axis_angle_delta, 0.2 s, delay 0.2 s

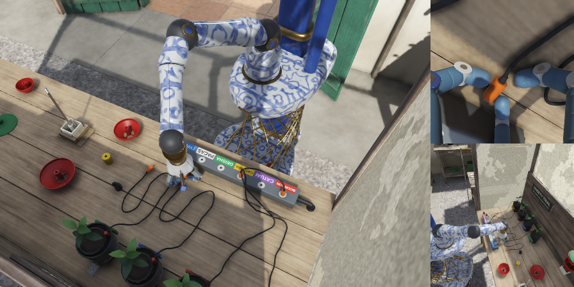R 581 32 799, -7 -2 -100, 34 -94 0, 31, tips 0 -23 132, 20 12 131, -20 12 133. Base. Camera 903 477 1805, -41 -37 -83, -62 78 -4

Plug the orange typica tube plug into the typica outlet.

position: -0.1 0.0 0.0; rotation: 0.41 -0.91 -0.02 2.0; gripper: 2.2; thumb: 0.0 0.4 0.0; index: -0.3 -0.2 0.1; middle: 0.4 -0.3 0.0
